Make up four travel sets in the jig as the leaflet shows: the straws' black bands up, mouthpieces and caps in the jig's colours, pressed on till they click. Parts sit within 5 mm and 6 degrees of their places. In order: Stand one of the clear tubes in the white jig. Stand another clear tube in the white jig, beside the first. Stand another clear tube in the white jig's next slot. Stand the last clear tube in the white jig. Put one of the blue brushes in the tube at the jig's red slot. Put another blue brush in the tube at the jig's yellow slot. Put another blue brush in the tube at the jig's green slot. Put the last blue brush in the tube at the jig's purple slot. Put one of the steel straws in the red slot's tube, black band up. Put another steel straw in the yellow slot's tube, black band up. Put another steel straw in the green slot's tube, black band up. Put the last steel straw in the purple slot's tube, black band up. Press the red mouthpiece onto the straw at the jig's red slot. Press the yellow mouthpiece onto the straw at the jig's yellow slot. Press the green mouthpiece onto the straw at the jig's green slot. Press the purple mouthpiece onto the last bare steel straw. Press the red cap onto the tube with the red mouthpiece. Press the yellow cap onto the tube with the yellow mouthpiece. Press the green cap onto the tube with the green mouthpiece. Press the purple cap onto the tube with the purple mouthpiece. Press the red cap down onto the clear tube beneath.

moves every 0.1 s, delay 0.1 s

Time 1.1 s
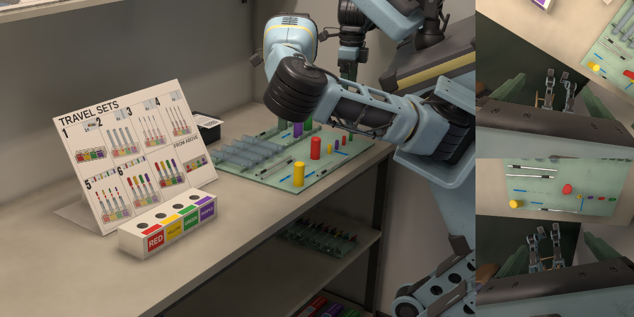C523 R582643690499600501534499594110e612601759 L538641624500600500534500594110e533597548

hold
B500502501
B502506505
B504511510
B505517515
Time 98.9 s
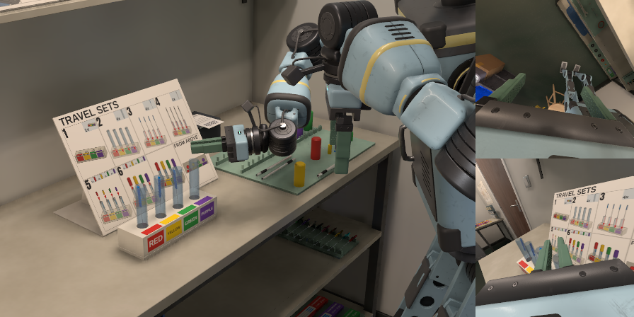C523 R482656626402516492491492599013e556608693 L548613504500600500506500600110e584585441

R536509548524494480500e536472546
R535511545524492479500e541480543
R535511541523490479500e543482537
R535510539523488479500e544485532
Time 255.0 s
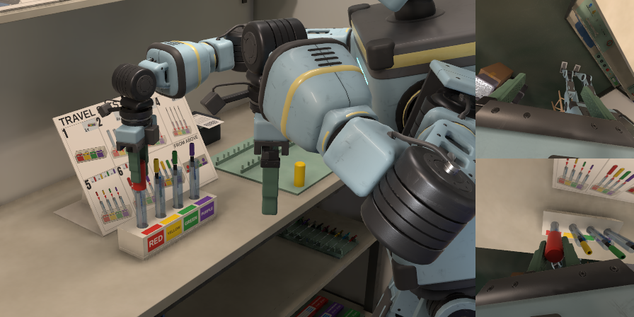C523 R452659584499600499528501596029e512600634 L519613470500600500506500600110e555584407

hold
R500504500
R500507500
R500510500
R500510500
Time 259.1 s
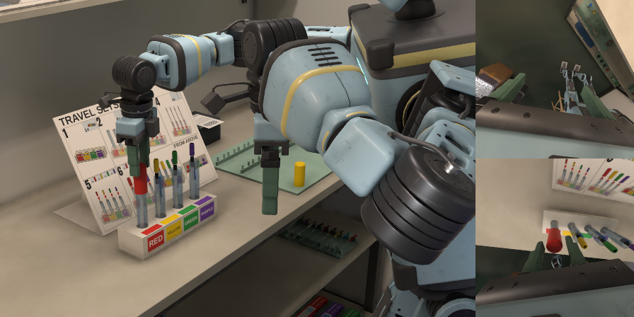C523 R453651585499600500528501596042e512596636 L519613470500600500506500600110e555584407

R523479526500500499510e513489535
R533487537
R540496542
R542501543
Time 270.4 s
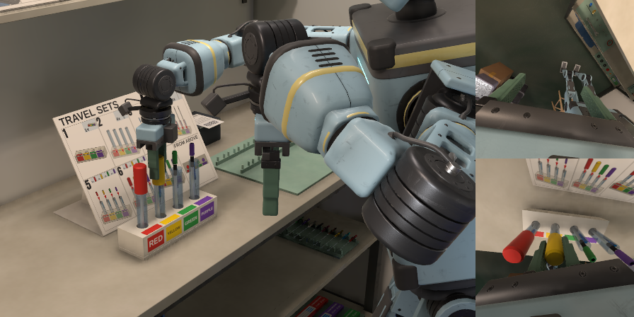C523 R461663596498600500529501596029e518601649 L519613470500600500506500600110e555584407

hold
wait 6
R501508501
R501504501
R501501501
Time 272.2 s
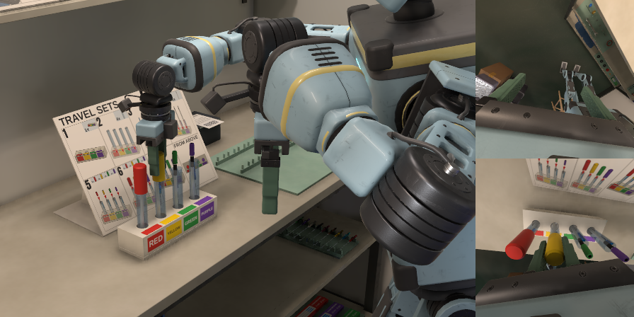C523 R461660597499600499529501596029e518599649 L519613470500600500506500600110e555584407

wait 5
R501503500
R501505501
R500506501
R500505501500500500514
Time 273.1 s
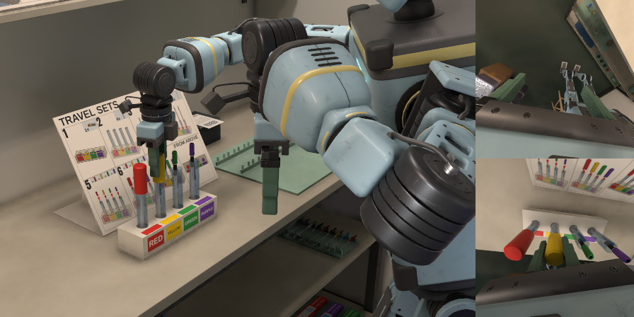C523 R461662597499600499529501596029e518600650 L519613470500600500506500600110e555585407

hold
hold
R500501500
hold
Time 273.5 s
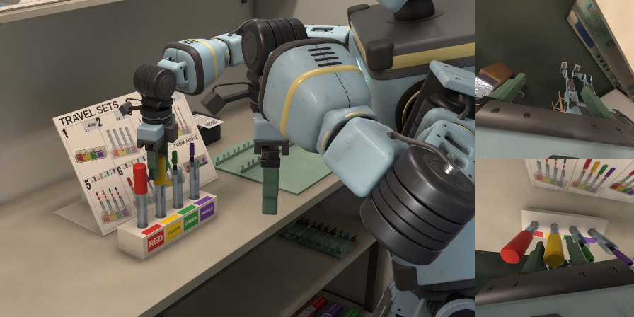C523 R461663597499600499529501596043e518600650 L519613470500600500506500600110e555585407

hold
hold
hold
hold
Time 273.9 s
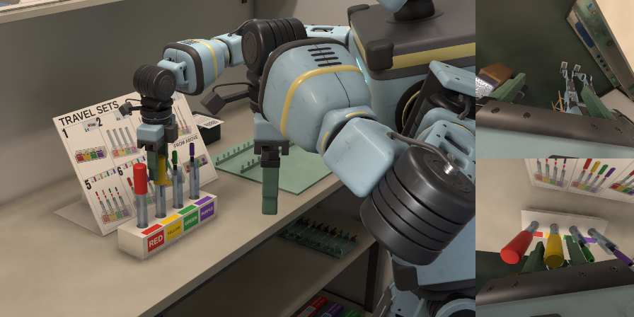C523 R461663597499600499529501596043e518600650 L519613470500600500506500600110e555585407

hold
hold
hold
R500491500
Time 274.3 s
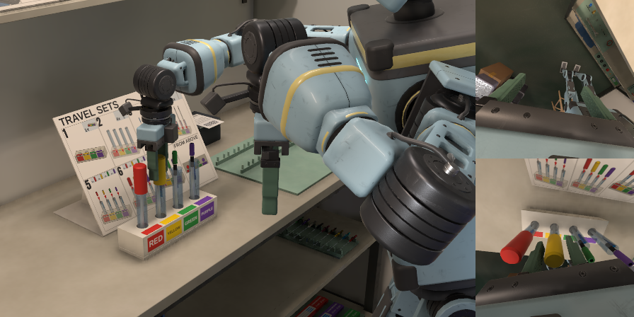C523 R461663597499600499529501596043e518600650 L519613470500600500506500600110e555585407

R500481500
R500474500
R500473500
R500474500
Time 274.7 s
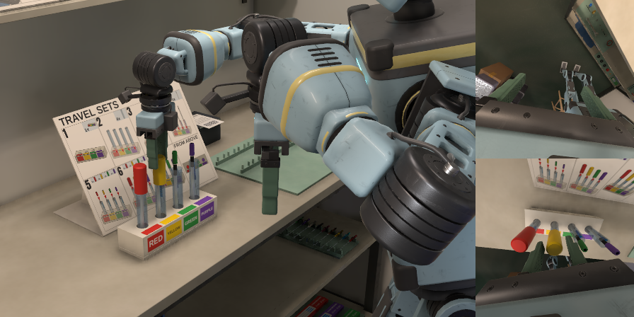C523 R461653597498600499529501596043e518596650 L519613470500600500506500600110e555585407

R500479500
R500488500
hold
hold
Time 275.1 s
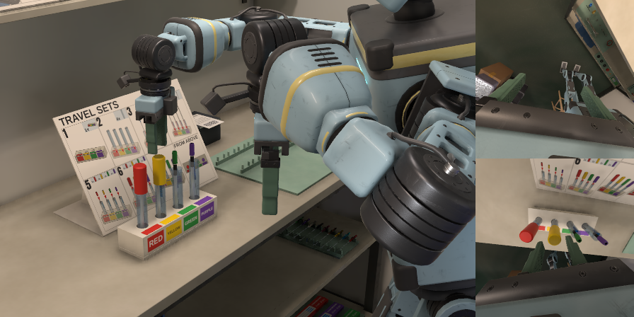C523 R461647597499600499529501596043e518593650 L519613470500600500506500600110e555585407

hold
R500500499
R500500497 B500498500
R500500495 B500495500
R500501494e498496495 B500493500
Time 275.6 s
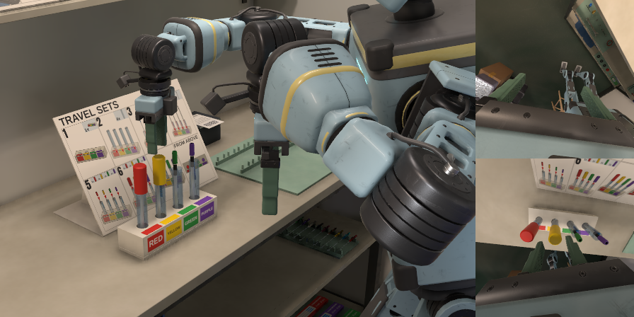C523 R461647596499600499529501596043e517593650 L519613471500600500506500600110e555585408

R500501493 B500492500
R499499491 B500490500
R499501488 B501488500
R499500487 B501487500
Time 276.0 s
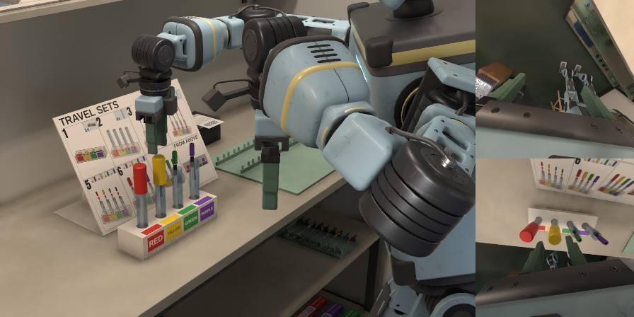C523 R461647596499600499529501596043e516592652 L519613475500600500506500600110e555584413

R499501487 B500486500
R500500485 B500485500
R501499484 B500484500
R500500485 B500485500
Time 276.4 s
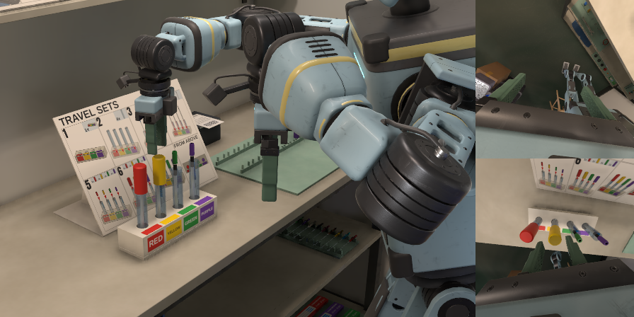C523 R461647597499600499529501596043e514593654 L519613482500600500506500600110e555584419

R499501485 B501485500
R499500485 B501486500
R499500486 B500486500
R500500488 B500488499
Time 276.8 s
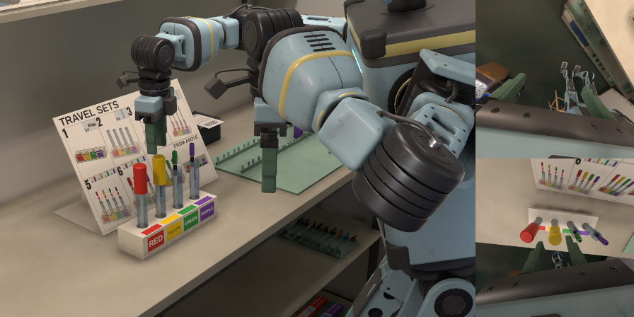C523 R461647597499600499529501596043e513593655 L519613489500600500506500600110e555584426

R500499490 B500489499
R499500491 B500491500
R500501492 B500493501
R500500494 B500495500
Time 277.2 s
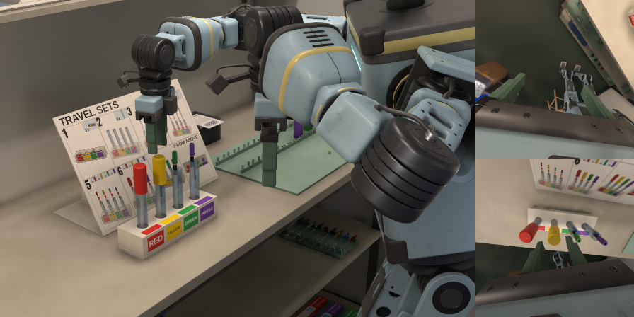C523 R461647597499600499529501596043e512593656 L519613493500600500506500600110e555584430

B500497500
hold
hold
hold
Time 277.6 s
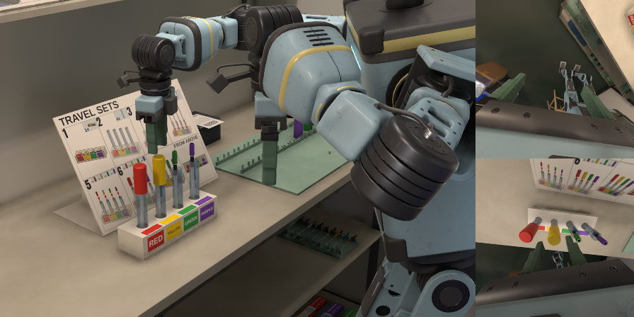C523 R461647597499600499529501596043e512593656 L520613494500600500506500600110e555584431

hold
hold
hold
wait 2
R504493506500500500510
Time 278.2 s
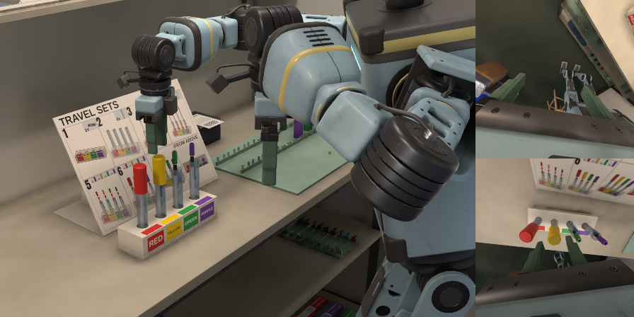C523 R461647597499600499529501596043e512593656 L519613494500600500506500600110e555584431

R510487514
R518485528
R527487541
R532491549
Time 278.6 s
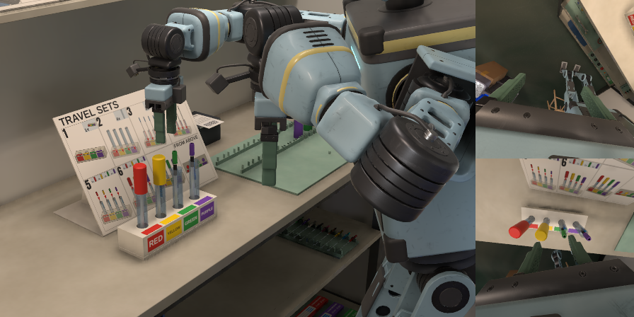C523 R469641609498600499529501596053e517591670 L519613493500600500506500600110e555584430

R533495551e531497551
R533499551e535497549
R533501551
R533503552
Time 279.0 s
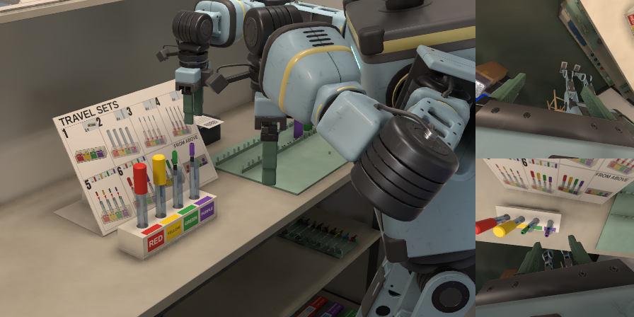C523 R484640631498600499529501596053e532591692 L519613494500600500506500600110e555585431

R533503553
R533506552
R532507552
R531507552
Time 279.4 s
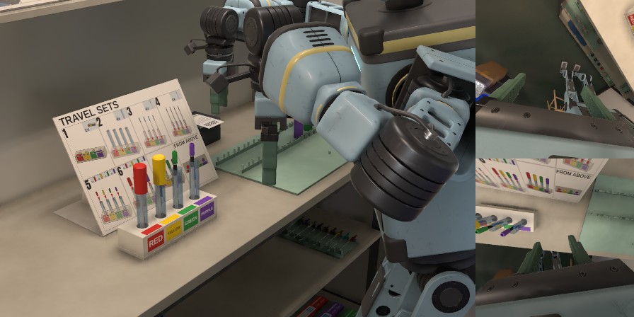C523 R498642654498600499529502596053e554593708 L520613494500600500506500600110e555584431

R532508552
R532508551
R531509551
R530510552
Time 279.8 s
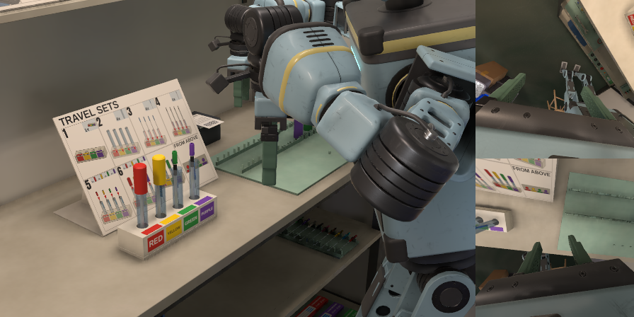C523 R512646677498600499529502596053e580594716 L520613494500600500506500600110e555584431

R530511552
R530512551
R530513552e544501498
R530513552
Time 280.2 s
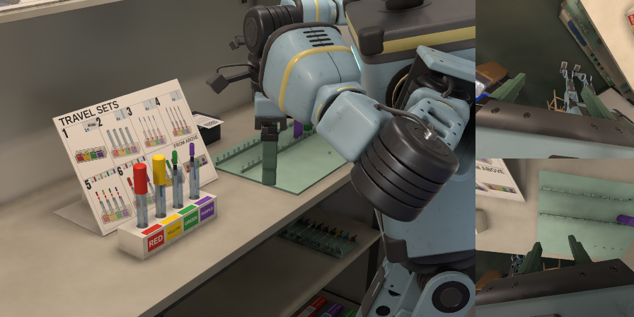C523 R525652700498600499529502596053e601594717 L520613494500600500506500600110e555584431

R529513551
R529515551
R528515551
R528516551e518501495
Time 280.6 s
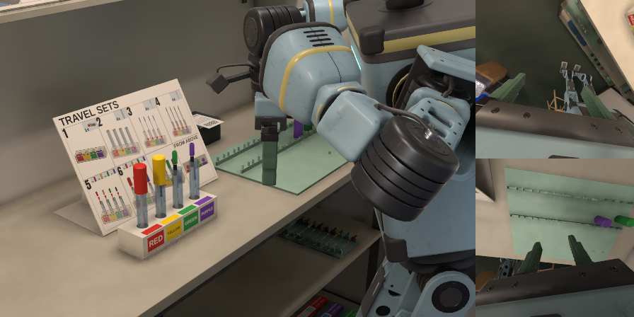C523 R538658723498600499529502596053e615593714 L519613494500600500506500600110e555584431

R528517551e513503496
R528518552e507502498
R528519551e503501499
R526520550e497503501
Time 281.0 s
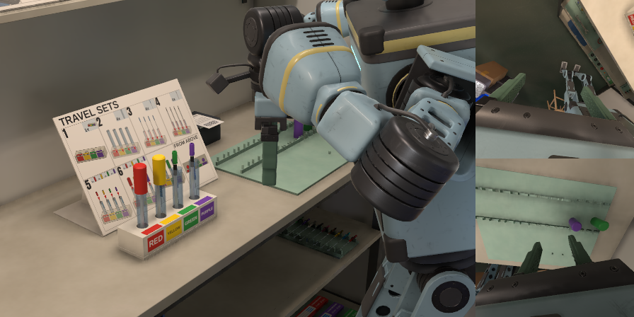C523 R549666744498600499529502596053e618594713 L520613494500600500506500600110e555584431

R526523549
R523523547500499500500
R521525543
R514522531
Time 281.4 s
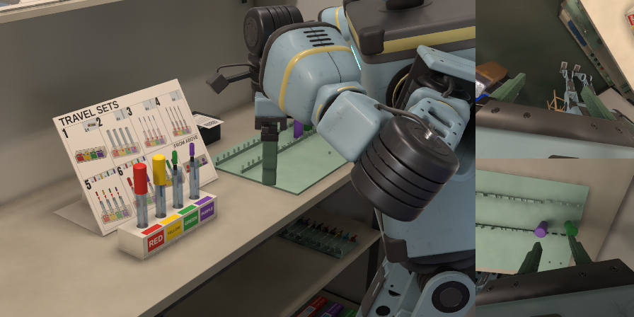C523 R561678767498600498528502596053e611596715 L520613494500600500506500600110e555584430

R508517519
R503509508
hold
R500500500
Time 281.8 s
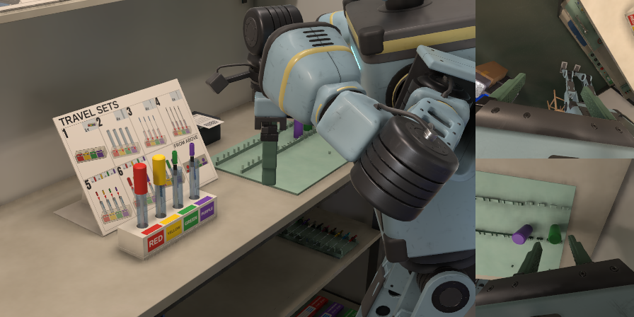C523 R564682772498600499528502596053e607597716 L520613494500600500506500600110e555584431

hold
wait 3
R499499500
hold
hold
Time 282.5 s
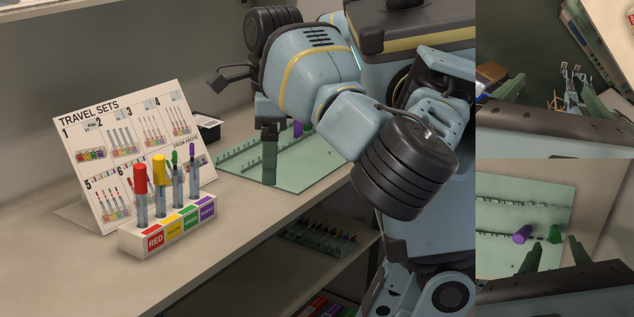C523 R563682773498600499528501596053e607597716 L519613494500600500506500600110e555584431

hold
R500508500500501500494
R501517500
R500519500
R500518500
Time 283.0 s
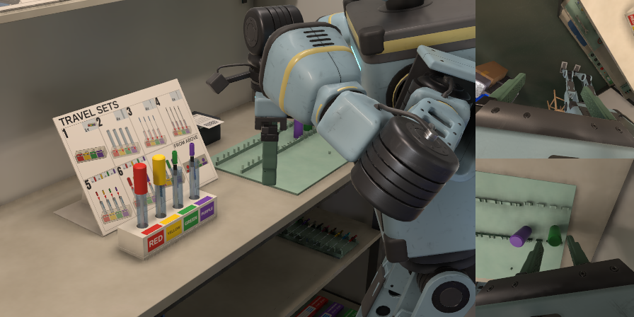C523 R563687772498600499529501596047e603598716 L520613494500600500506500600110e555584431

R500518500
R500517500
R500515499
R500513500
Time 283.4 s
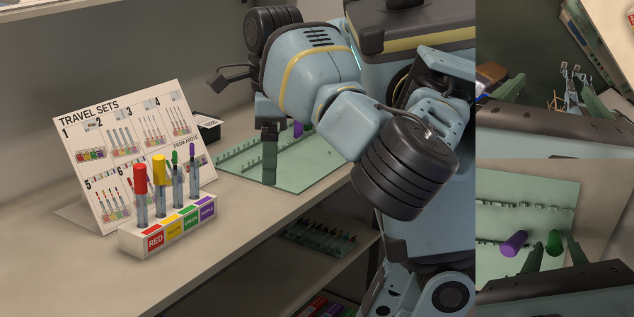C523 R563694772498600499529501596047e598599717 L519613494500600500506500600110e555584431

R500508500
hold
hold
R500500500500500500460
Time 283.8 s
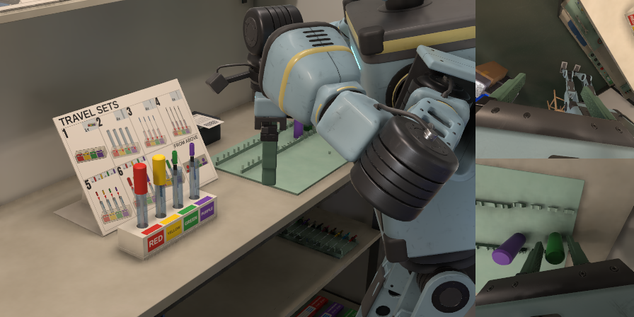C523 R563697772498600499529501596047e596599717 L519613494500600500506500600110e555584431

R500500500500500500460
R500500500500500500460
hold
hold
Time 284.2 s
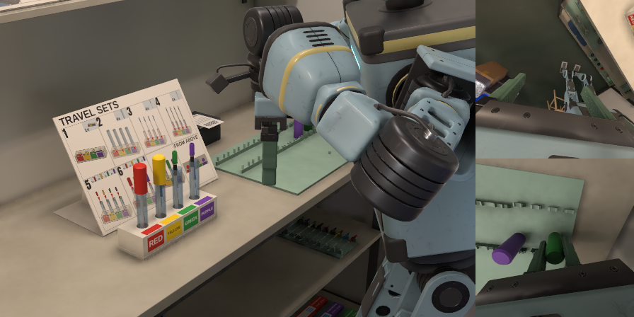C523 R563697772498600499529501596029e596599717 L519613494500600500506500600110e555584431

hold
R500491500
R500482500e513492500 Le500499500
R498474497
R495469493
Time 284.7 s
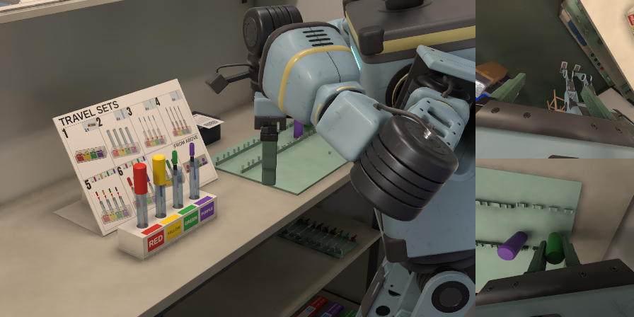C523 R563692772498600499529501596029e601596717 L520613494500600500506500600110e555584431

R486465481
R478464468
R472467459
R469473454
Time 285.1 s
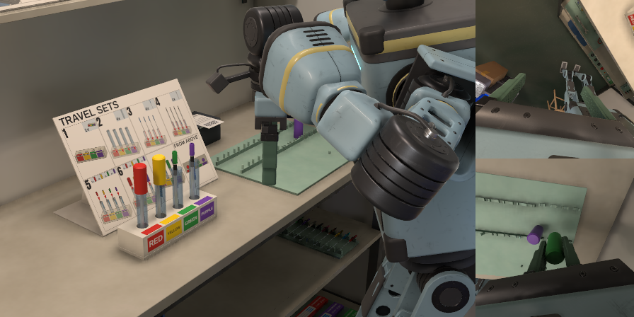C523 R556676762498600500529501596029e612592715 L520613494500600500506500600110e555584431

R468478451
R468481450
R468483448500500499500e493503502
R468484448500500498500
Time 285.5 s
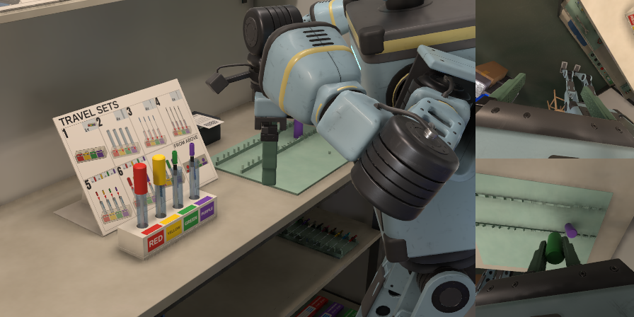C523 R542666740498600500529501596029e612591715 L519613494500600500506500600110e555584431

R468484448
R469486448500499498500
R470487448501499498500
R470487448501500498500
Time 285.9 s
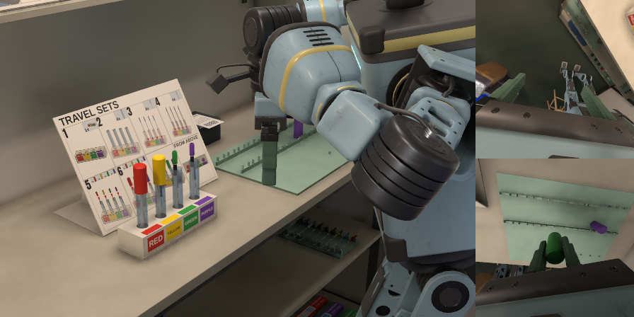C523 R529659717501600501528499596029e602592717 L520613494500600500506500600110e555584431

R470487448501500497500
R469487447501500497500
R470488448501500498500
R470489447500500498500
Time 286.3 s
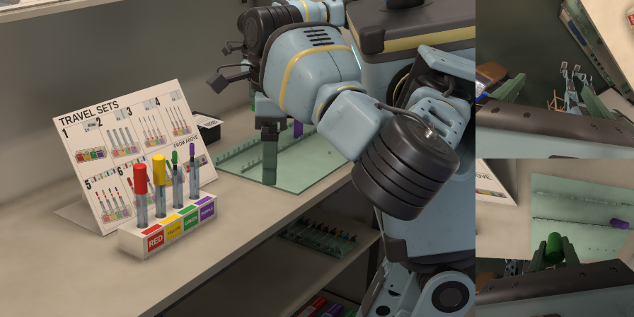C523 R515653694505600503528496596029e583596717 L519613494500600500506500600110e555584431

R470489447501500497500e444502489
R470489447501500497500e443498484
R469488447501500498500
R471490447501500498500
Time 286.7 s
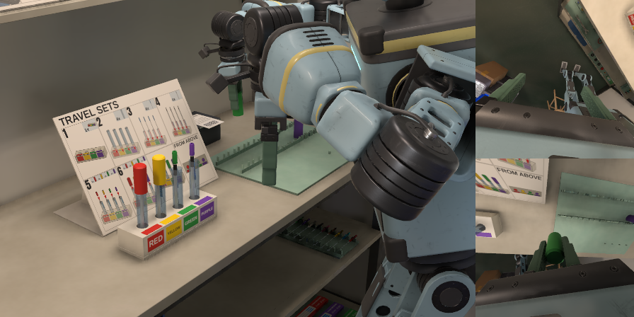C523 R502648670510599505528493596029e557596709 L519613494500600500506500600110e556584431

R471492448501500498500
R470491447501500498500
R470491446501500498500e451495460
R471493446501500498500e455494457
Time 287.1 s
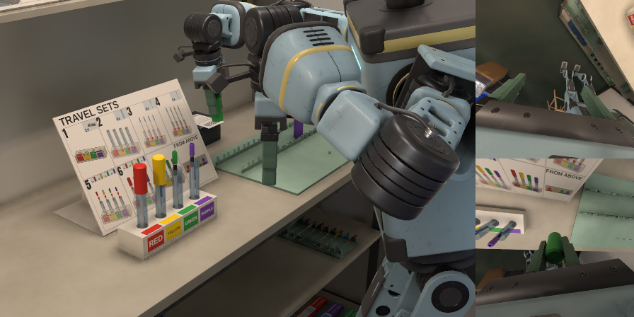C523 R489643646513599507528490595029e534596694 L519613494500600500506500600110e555584431

R471494446e459495453
R471496446501500499500e463492450
R471497448e469492449
R473502451e474498450
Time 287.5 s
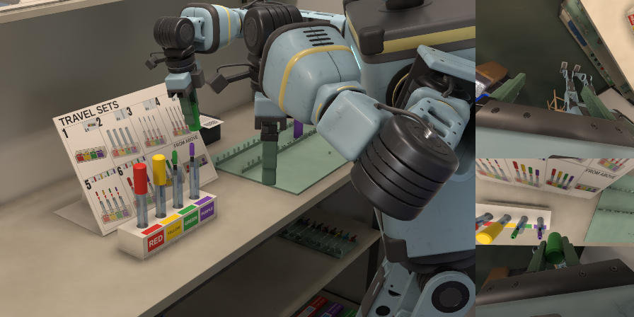C523 R476641622516598509528487595029e518593671 L519613494500600500506500600110e555584431

R480506463e484502461
R488509477e491504475
R494506490
hold
